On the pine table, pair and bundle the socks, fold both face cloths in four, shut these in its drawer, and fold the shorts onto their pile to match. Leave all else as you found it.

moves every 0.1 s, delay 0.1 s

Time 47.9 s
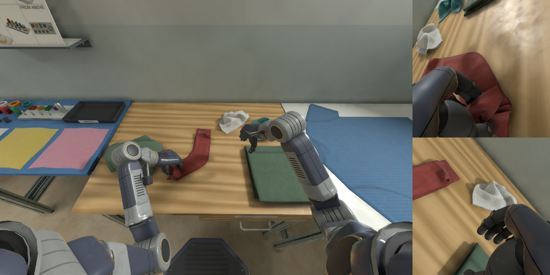C549 R542620346500600500475500597055t515512624i521582625m504582625r487582622l472584609e590615274 L465646329504600503413504450018t515471625i521438626m504438625r487447622l472442609e461631255 E500549

Lt500494500i500508499m500505500l500506500
Lt500493500i500508499m500505500l500505500
Lt500492499i500505499m500505500
Lt501491499i500502499m500506500
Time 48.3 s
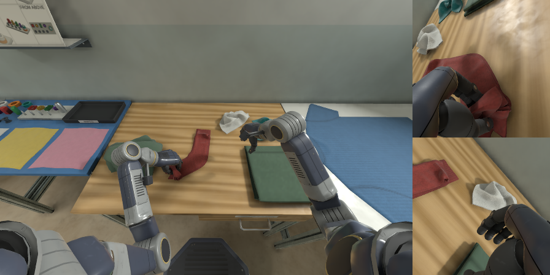C549 R542620346500600500475500597055t515512624i521582625m504582625r487582622l472584609e590615274 L465646329504600503413504450007t514466626i521445627m504444626r487453622l472450610e461631255 E500549

Lt501496499m500506500
Lt501488497i499508498m500503499
Lt503474490i498515495m501506496
Lt505462482i498522491m501509494
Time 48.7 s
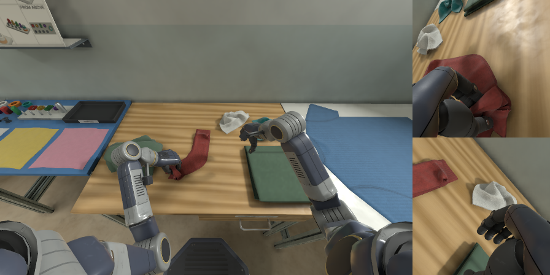C549 R542620346500600500475500597055t515512624i521582625m504582625r487582622l472584609e590615275 L465646329504600503413504450005t514465626i521445626m504447627r487453622l472451610e461631255 E500549

Lt506460479i498523489m501511494
Lt506460480
Lt506461480
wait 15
L500499499499499500500
L501494500499498500500
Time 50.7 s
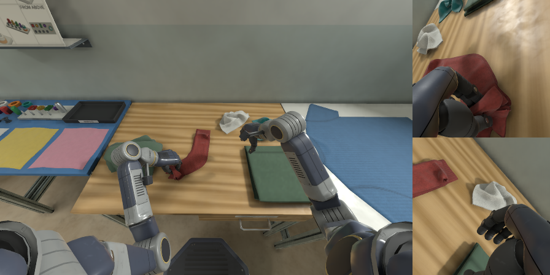C549 R542620346500600500475500597055t515512624i521582625m504582625r487582622l472584609e590615275 L464646329504600503413504450003t514463625i522446626m505446626r487453622l472451610e461631255 E500549

L504486501500496501500
L507479503500495501500
L508477505500495500500
L509478506500494500500
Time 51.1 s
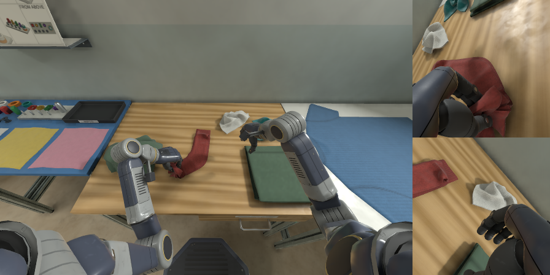C549 R543619346500600500475500597055t515512624i521582625m504582625r487582622l472584609e590615274 L466640330503600502416503446003t514463625i522446626m505446626r487453622l472451610e463630258 E500549

L510481507500493500500
L511483507500493500500
L513484508500491500500
L516485510500489500500
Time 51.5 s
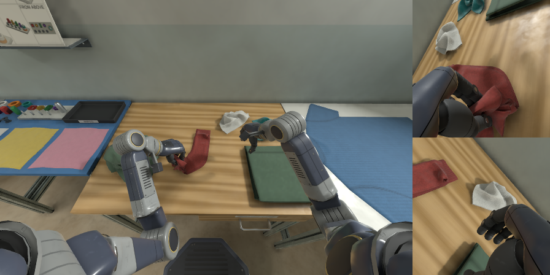C549 R543619346500600500475500597055t515512624i521582625m504582625r487582622l472584609e590615274 L472631334503600502423503436003t514463625i522446626m505446626r487453622l472451610e468627263 E500549

L518486512500489500500
L519487513501489500500
L519488515501489500500
L518490515500489500500
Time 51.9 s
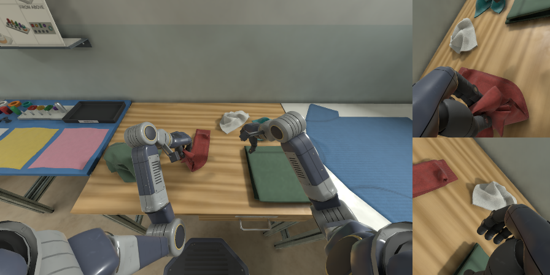C549 R542619346500600500475500597055t515512624i521582625m504582625r487582622l472584609e590615274 L479626339502600502434503425003t513463625i522446626m505446626r487453622l472451610e472626265 E500549

L516492516500489500500
L514495517501489500500
L511498518501489500500
L508501519500488500500e511493505
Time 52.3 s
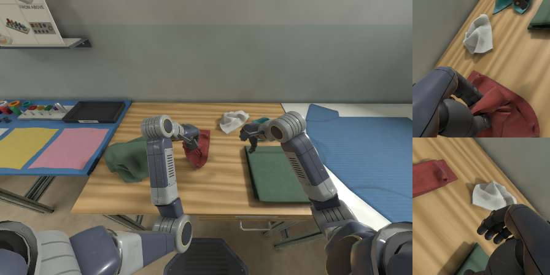C549 R542620346500600500475500597055t515512624i521582625m504582625r487582622l472584609e590615274 L486622347502600503447503415003t513463625i522446626m505446626r487452622l472451610e477622268 E500549

L507504521500488499500e511493505
L506506523501489500500
L505508523501489500500
L504510522501488500500
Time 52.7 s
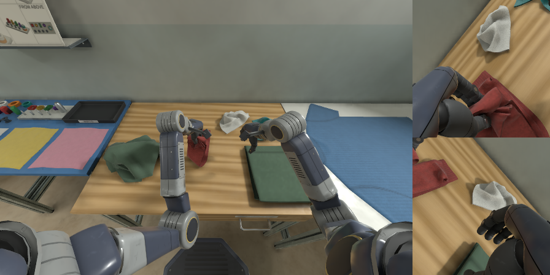C549 R542619346500600500475500597055t515512624i521582625m504582625r487582622l472584609e590615274 L490624357501600503463503407003t512463625i522446626m505446626r487452622l472451610e481619271 E500549

L503511520501489500500
L503512517500491500500
L502514515500493500500
L501517513501495500500
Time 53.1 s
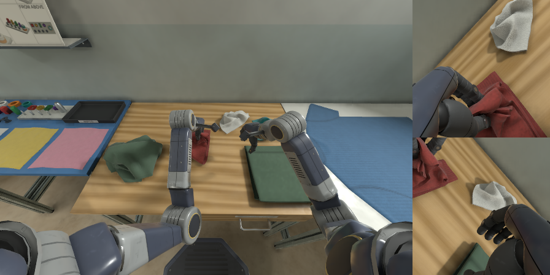C549 R542619346500600500475500597055t515512624i521582625m504582625r487582622l472584609e590615274 L492629366501600503479503402003t512463625i522446626m505445626r487452622l472451610e482617273 E500549

L501520511501496500500
L501520509500496500500
L500516506500497500500
L499511503501498500500i497522490
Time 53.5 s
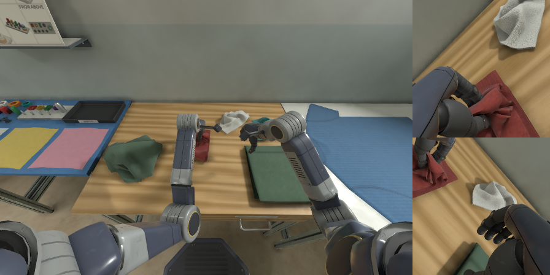C549 R542619346500600500475500597055t515512624i521582625m504582625r487582622l472584609e590615274 L493638372500600503486503401003t511463625i522446626m505445626r487452622l472451610e482617273 E500549

hold
hold
L500499499t508461480
hold
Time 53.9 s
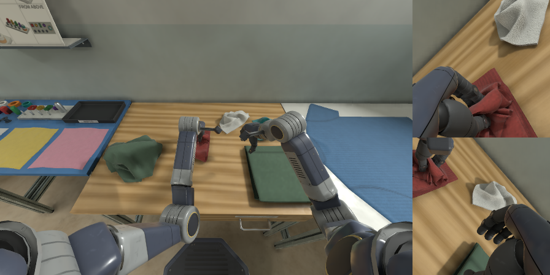C549 R542619346500600500475500597055t515512624i521582625m504582625r487582622l472584609e590615274 L493641373500600504487504401003t511463625i522446626m505445626r487452622l472451610e481618273 E500549

Lt508461481
L499500500t506473488i498512494m499504496r500494500l499494501
Lt504498497i499494499m499491499r499484501l498482501
L499500501t504516499i499483500m499487499r500477500l499476500
L499500501t504520500i499480499m500483500r500483500l501482499
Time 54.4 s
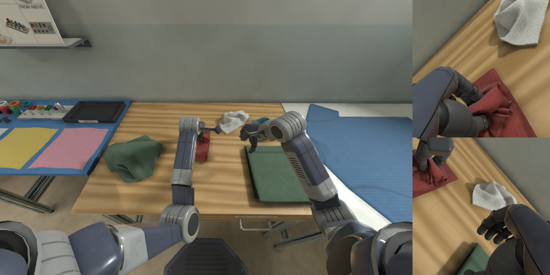C549 R542619346500600500475500597055t515512624i521582625m504582625r487582622l472584609e590615274 L493641373500600504487504401004t511462624i522444626m504442625r487446623l471444611e481618273 E500549

L499500502t502520501i499483499m500487500r501492499
L500501502t500508500i499493499m500493500r501494499l501495499
L500501502t500501500i500499500m500499500
L500501501
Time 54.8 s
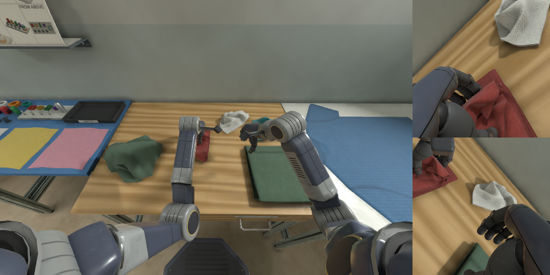C549 R542619346500600500475500597055t515512624i521582625m504582625r487582622l472584609e590615274 L493641374500600503487503401043t515482624i521424625m504425625r487429622l472426610e481617274 E500549

L499501501
L499501502i500501500
L500500502
L500500501
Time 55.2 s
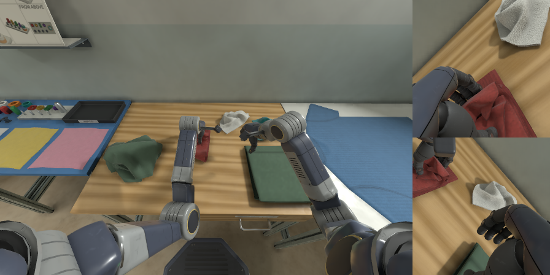C549 R542619346500600500475500597055t515512624i521582625m504582625r487582622l472584609e590615274 L493642375500600504487504401041t515481624i521425625m504426625r488425622l472424609e481617275 E500549

L499500501
L499500500
hold
hold
hold
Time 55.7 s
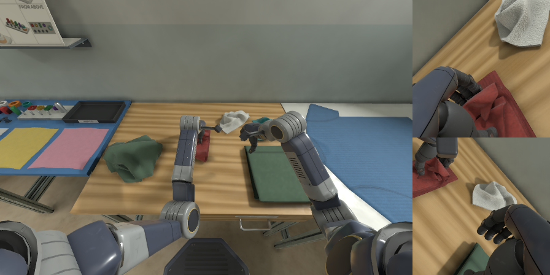C549 R542619346500600500475500597055t515512624i521582625m504582625r487582622l472584609e590615274 L493642376500600504487504401041t515481624i521426625m504426625r488425622l472424609e481617275 E500549

L499495499t500507500i500492500m500492500r500493500l500492500
L499489499
L499481499i500494500r500494500
L498477498e508491506
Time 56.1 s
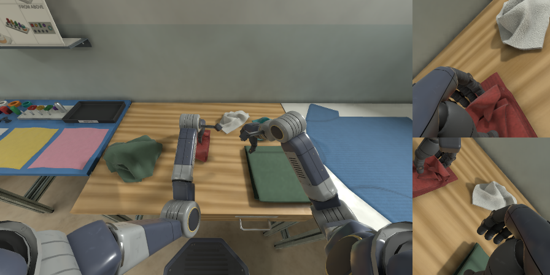C549 R542619346500600500475500597055t515512624i521582625m504582625r487582622l472584609e590615274 L493639376500600504487504401053t515487624i521419625m504419625r488419622l472416609e482616275 E500549

L497477497
L497478497
L494481495500503500500
L490483491500505500500
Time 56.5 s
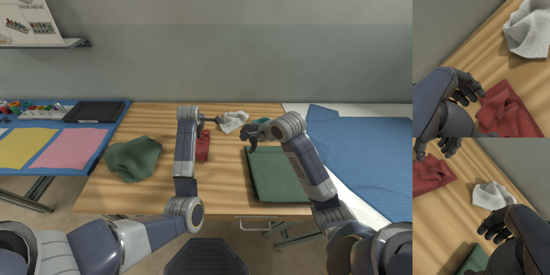C549 R542619346500600500475500597055t515512624i521582625m504582625r487582622l472584609e590615274 L492630375500600504487504401055t515488624i521418625m504418625r488418622l472416609e484613278 E500549

L483485486500506500500
L475486481500507500500
L468487475499507499500
L464489471499507499500
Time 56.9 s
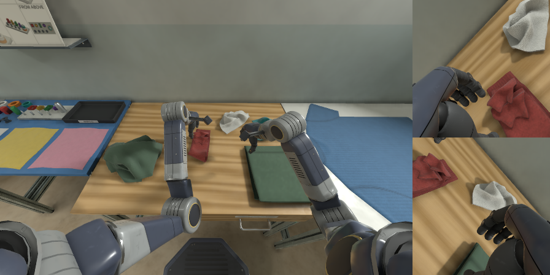C549 R542619346500600500475500597055t515512624i521582625m504582625r487582622l472584609e590615274 L483623368501600504477504403055t515488624i521418625m504418625r488418622l472416609e482614278 E500549

L460492469500507500500
L460494468500506500500
L467496474499505500500e492505499
L477498482
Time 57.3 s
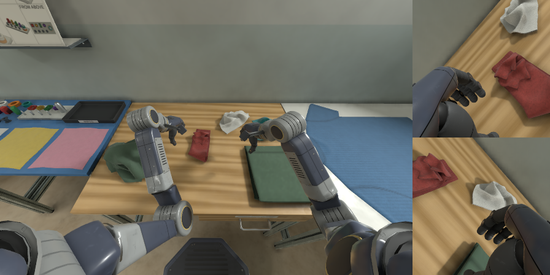C549 R543619346500600500475500597055t515512624i521582625m504582625r487582622l472584609e590615274 L467620355501600504468504405055t515488624i521418625m504418625r488418622l472416609e476619276 E500549

L489500491499501500500
L496500497
L499500499
hold
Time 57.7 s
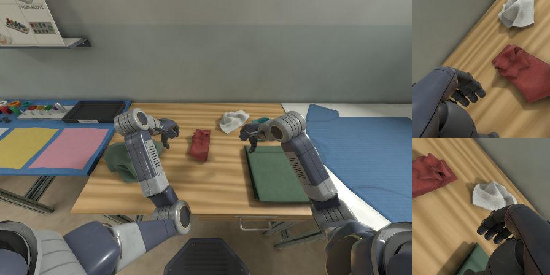C549 R542619346500600500475500597055t515512624i521582625m504582625r487582622l472584609e590615274 L462619352501600503466504406055t515488624i521418625m504418625r488418622l472416609e475620275 E500549

L501500499t500495500i500504500m500504500r500504500l501504500
L506502497501501500500t500494500i500505500m500505500r500505500l501505500
L514504495503502499500i500505500m500505500r500505500l500505500
L525507493506503497500i500501500m500501500r500503500l500503500
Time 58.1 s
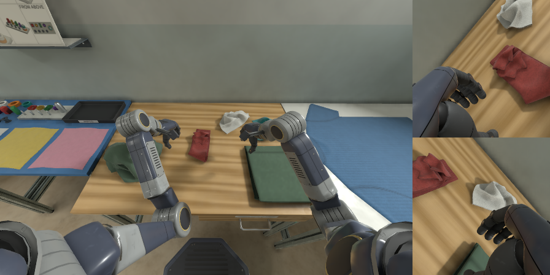C549 R543619346500600500475500597055t515512624i521582625m504582625r487582622l472584609e590615274 L466621351502600505464505407046t515483624i521423625m504422625r488422622l473421609e475621272 E500549

L532511491507504496500t500488498i500506499m500503499r500502500
L533514491508504496500t500497500i500502500m500501500
L531515492509504496500t500489498i500507499m500504499
L527517494508504496500t500506501i500498501m500500501
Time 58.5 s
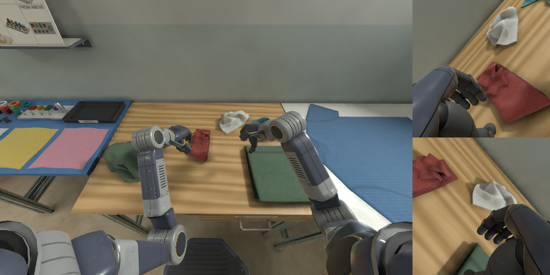C549 R542619346500600500475500597055t515512624i521582625m504582625r487582622l472584609e590615274 L479626349507599515460517410037t515477624i521426625m504424625r488424622l473422609e472627261 E500549

L522518497507504496500
L519520498507503496500
L516521499507503496500i500499500
L510519499505502497500
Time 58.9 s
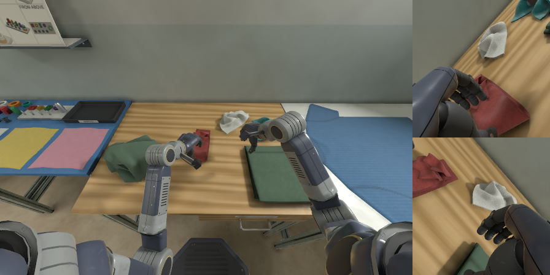C549 R542619346500600500475500597055t515512624i521582625m504582625r487582622l472584609e590615274 L489634348513596526456529415042t515481624i521425626m504424626r488424622l473422609e463632249 E500549

L505517499504501498500
L501514499
L500512499
L500510500
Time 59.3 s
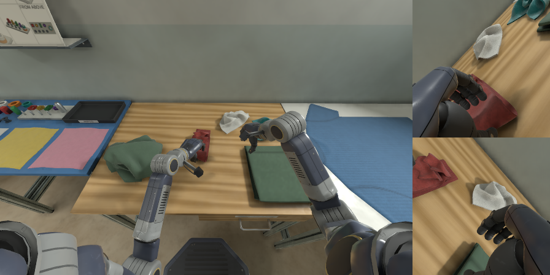C549 R543619346500600500475500597055t515512624i521582625m504582625r487582622l472584609e590615274 L491642348516594530456534417042t515482624i521425626m504424626r488424622l473422609e455633243 E500549

L500508500
L500505499
L500502499
hold
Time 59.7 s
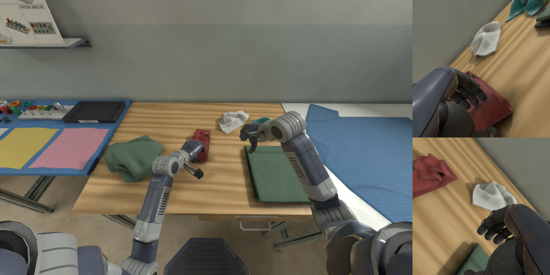C549 R543619346500600500475500597055t515512624i521582625m504582625r487582622l472584609e590615275 L491644349516594530456534417042t515481624i521425626m504424626r488424622l473422609e454633242 E500549

hold
Lt500496500i500506500m500506500r500505500l500505500
hold
Lt500496500i500506500m500506500r500505500l500505500
Lt500496501i500506500m500506500r500505500l500505500
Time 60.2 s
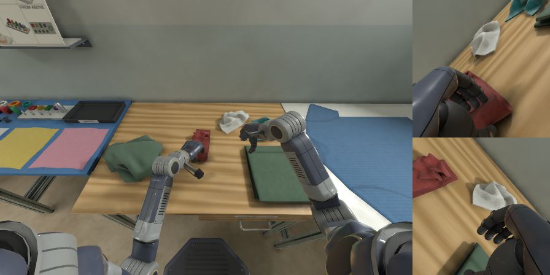C549 R542619346500600500475500597055t515512624i521582625m504582625r487582622l472584609e590615275 L491645349516594530456534417033t515478624i521430626m504429626r488428622l473426609e454633242 E500549

Lt500497501i500506500m500506500r500505500l500505500
Lt500496500i500506500m500506500r500505500l500505500
Lt500494500i500507500m500506500r500505500l500505500
Lt500494500i500506500m500506500r500505500l500505500
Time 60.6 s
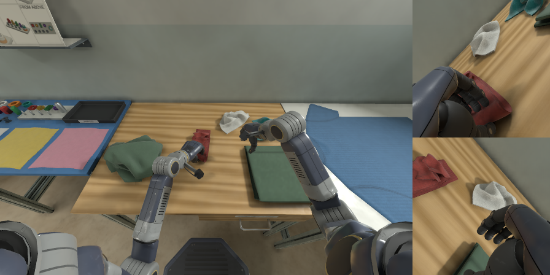C549 R542619346500600500475500597055t515512624i521582625m504582625r487582622l472584609e590615275 L491645348516594530456534417023t515474625i521437626m504436626r488434622l472432609e454633242 E500549

Lt500495500i500507500m500506500r500505500l500505500
Lt500494499i500507499m500506499r500505500l500505500
Lt500494499i500508499m500507499r500505500l500505500
Lt500494499i500507499m500506499r500505500l500505500
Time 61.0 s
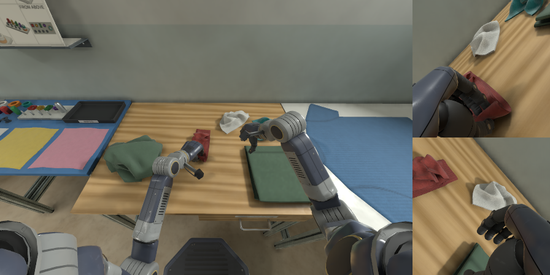C549 R542619346500600500475500597055t515512624i521582625m504582625r487582622l472584609e590615274 L491645348516594530456534417008t515467625i521445626m504444626r488441622l472440609e454633242 E500549

Lt500495500i500507499m500506500r500505500l500505500
Lt500496500i500507499m500506500r500505500l500505500
Lt500498499i500507498m500507499r500506500l500506500
Lt500489497i499507498m501505498r500507500l501507500
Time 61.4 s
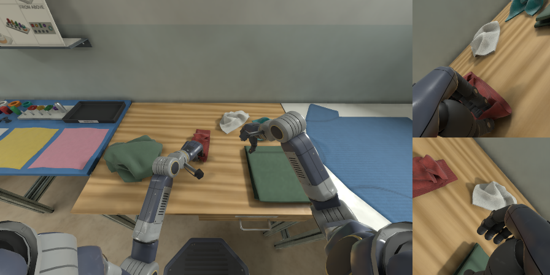C549 R542619346500600500475500597055t515512624i521582625m504582625r487582622l472584609e590615274 L491645349516594530456534417006t515469626i522449626m503448627r488448622l472446609e454633242 E500549

L499501499t502473491i498513495m501508496
Lt504461484i497518492m501510494
Lt505459481i497521490m501511493
L500501500
Li497522489m502512494
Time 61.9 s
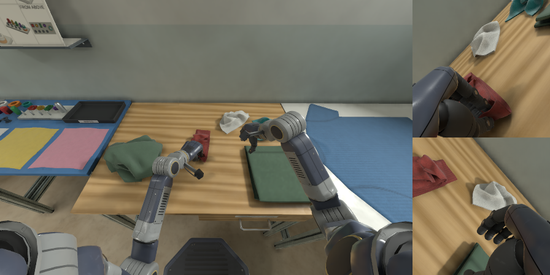C549 R542619346500600500475500597055t515512624i521582625m504582625r487582622l472584609e590615275 L491645349516594530456534417002t516466625i522449626m503449626r488452622l473451609e454633242 E500549

Lt504461481i497523489
L500502500
hold
hold
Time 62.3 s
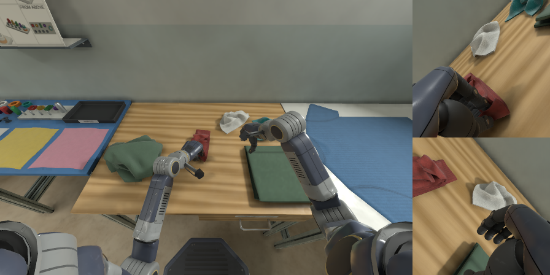C549 R542619346500600500475500597055t515512624i521582625m504582625r487582622l472584609e590615275 L492645349516594530456534417002t515465625i521447626m501449626r488453622l473451609e454633242 E500549

L499502501
hold
L500502500
L500502500
hold
L500502501
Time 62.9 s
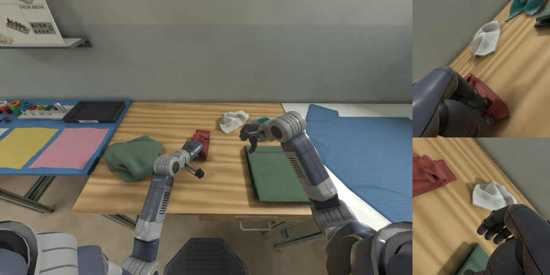C549 R542619346500600500475500597055t515512624i521582625m504582625r487582622l472584609e590615275 L492645349516594530456534417002t515465625i521447626m501449626r488453622l473451609e455633243 E500549

L500503501
hold
hold
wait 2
L500498501499499501500
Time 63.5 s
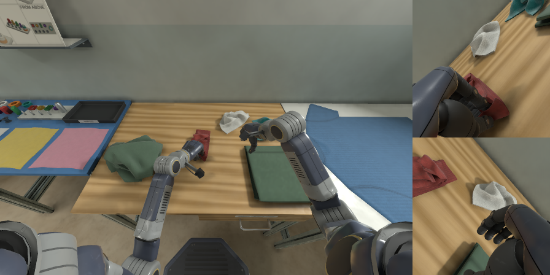C549 R542619346500600500475500597055t515512624i521582625m504582625r487582622l472584609e590615275 L492645350516594530456534417002t515465625i521447626m501450626r488453622l473451609e455633243 E500549

L500493503497498501500
L500486506494496502500e527495516
L500481509493494503500e536492522
L501480510492493504500
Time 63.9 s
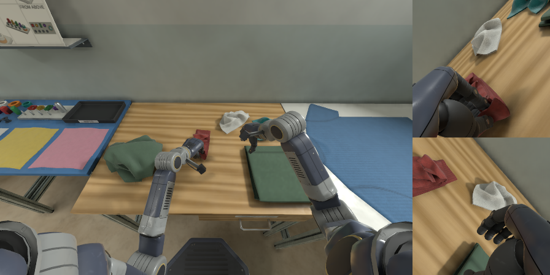C549 R543619346500600500475500597055t515512624i521582625m504582625r487582622l472584609e590615274 L492642351513596526458529414002t515465625i521447626m501449626r488453622l473451609e461632247 E500549

L500482512491492504500
L500485514490492504500
L500488515489492504500
L501490518488492504500
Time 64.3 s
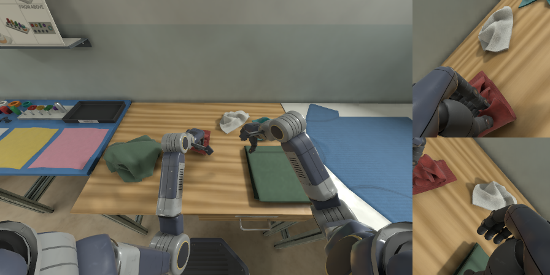C549 R542619346500600500475500597055t515512624i521582625m504582625r487582622l472584609e590615275 L492635356506599513467514407002t515465625i521448626m501449626r488453622l473451609e476626259 E500549

L501491520487492503500
L501492520487492503500
L502494520488492504500
L501497521488492503500
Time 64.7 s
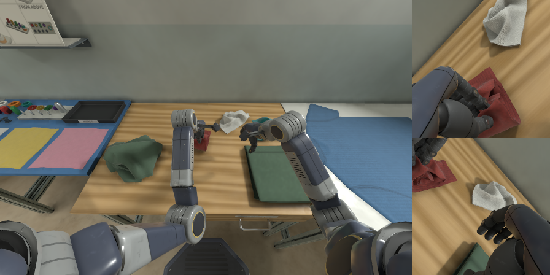C549 R542619346500600500475500597055t515512624i521582625m504582625r487582622l472584609e590615274 L493631364500600493479493402002t515465625i521448626m501449626r488453622l473451609e486614274 E500549

L501499521488492502500
L501503520489492501500
L501507520489491501500
L502510520489491501500
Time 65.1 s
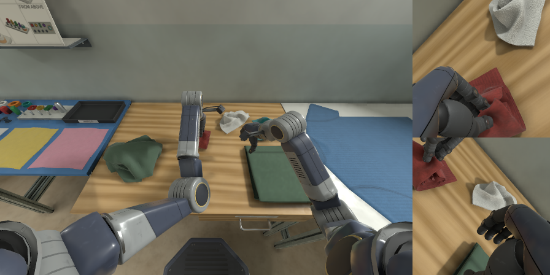C549 R542619346500600500475500597055t515512624i521582625m504582625r487582622l472584609e590615274 L493631373499597474492474404002t515465625i521448626m501449626r488453622l473451609e488601289 E500549

L502511518490493500500
L501510513493495500500
L500507508496496500500
L500504503498498500500
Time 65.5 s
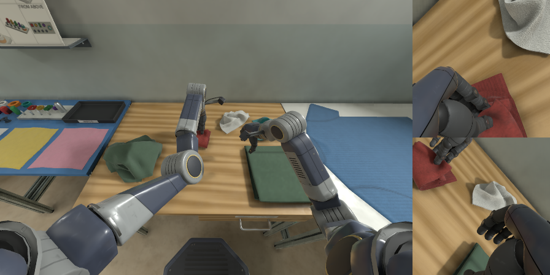C549 R542619346500600500475500597055t515512624i521582625m504582625r487582622l472584609e590615274 L494635381501591460503459409001t515465625i521448626m501449626r488453622l473451609e483588301 E500549

hold
hold
hold
hold
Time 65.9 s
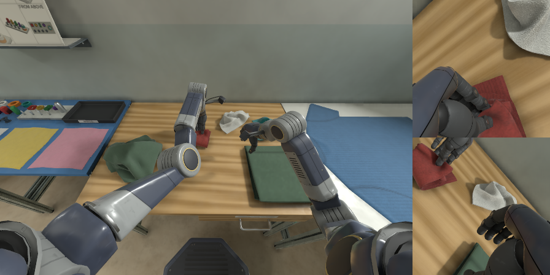C549 R542619346500600500475500597055t515512624i521582625m504582625r487582622l472584609e590615274 L494636382502591458504458409001t515465625i521448626m501449626r488453622l473451609e481586303 E500549

hold
L499499498
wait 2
L499501500
L499502502499500500500
L500503505
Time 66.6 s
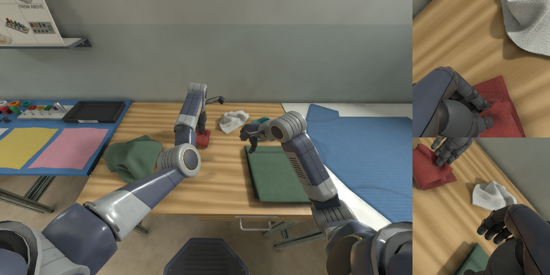C549 R542619346500600500475500597055t515512624i521582625m504582625r487582622l472584609e590615274 L495637382502591458504457410001t515465625i521448626m501449626r488453622l473451609e481586303 E500549

L500504507499500500500
L500505508
L499505506499499499500
L499503502
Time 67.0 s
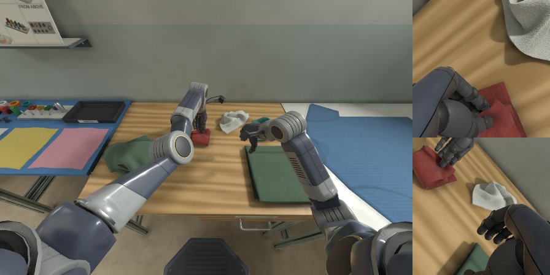C549 R542619346500600500475500597055t515512624i521582625m504582625r487582622l472584609e590615274 L495639386502590456504456410001t515465625i521448626m501449626r488453622l473451609e476579308 E500549

hold
L499499498500500500500
hold
hold
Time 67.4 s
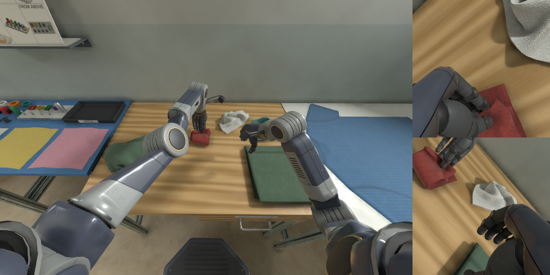C549 R542619346500600500475500597055t515512624i521582625m504582625r487582622l472584609e590615274 L495640386502589455505455411001t515465625i521448626m501449626r488453622l473451609e473575311 E500549

hold
hold
L499499497
L499499496
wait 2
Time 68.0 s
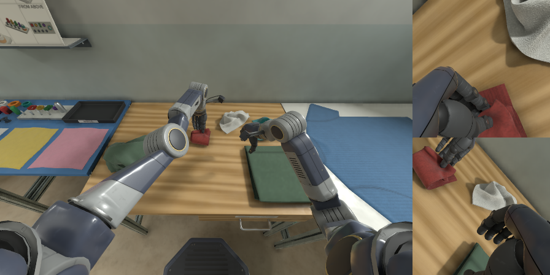C549 R542619346500600500475500597055t515512624i521582625m504582625r487582622l472584609e590615274 L495640386502589455505455411001t515465625i521448626m501449626r488453622l473451609e474576310 E500549

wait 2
Lt504467485i498519492m503509495r499497500l499497500
L499499498t502486494i500501499m502494500r499488501l497489501
Lt501507499i500487501m502483500r499482500l498479501
Lt500514500i500481500m500479501r500482500l501478500
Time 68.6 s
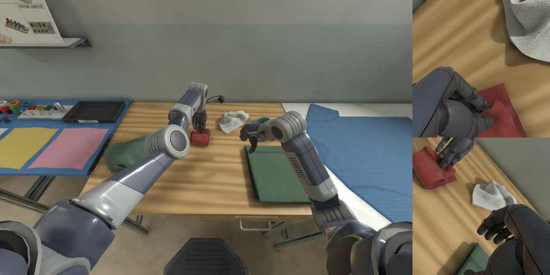C549 R542619346500600500475500597055t515512624i521582625m504582625r487582622l472584609e590615274 L495640386502589455505455411003t515465625i521448626m502447627r487449622l472448610e474576310 E500549

Lt500517500i499481498m502484498r501489499
Lt500511500i500487498m501493498r501491500
Lt500503500i500496499m501499499
Li500501500m500501500r500497500
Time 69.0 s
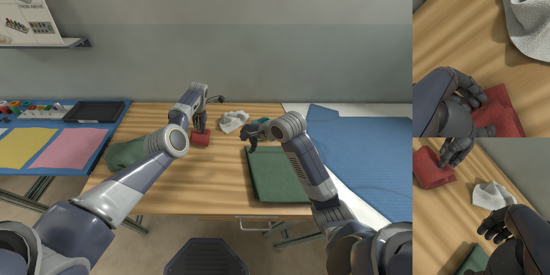C549 R542619346500600500475500597055t515512624i521582625m504582625r487582622l472584609e590615274 L495640386502589455505455411037t515479624i521427625m504427625r487431622l473426610e473575310 E500549

L498498498
L498498499t500499500
hold
L498498498501500500500
